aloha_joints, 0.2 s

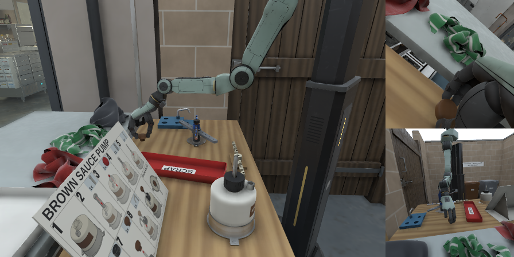R joints -30 16 70 12 -51 -20, 578 342 63, 0 0 -100, 71 70 0, 33, tips 20 29 148, 31 81 150, 9 82 150, -13 49 72. Torso joints 778. Base. Camera -317 974 531, 62 -69 -38, -74 -67 1
[-0.516, 0.284, 1.219, 0.208, -0.886, -0.346, 0.29, 0.020, 0.029, 0.148, 0.031, 0.081, 0.150, 0.009, 0.082, 0.150, -0.013, 0.049, 0.072, 0.778, 0.000, 0.000, 0.000]

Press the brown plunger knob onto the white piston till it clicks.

[-0.572, 0.199, 1.414, 0.161, -0.990, -0.269, 0.16, 0.023, 0.064, 0.137, 0.029, 0.064, 0.145, 0.008, 0.065, 0.143, -0.013, 0.050, 0.070, 0.778, 0.000, 0.000, 0.000]
